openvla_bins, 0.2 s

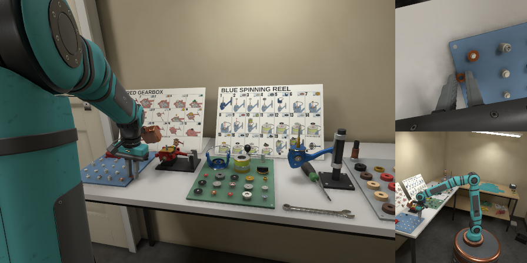R -237 157 874, -5 93 36, -96 -15 24, 15. Base. Camera 430, -7 -94 -33

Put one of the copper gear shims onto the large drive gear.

131 109 125 129 144 132 32 128 128 128
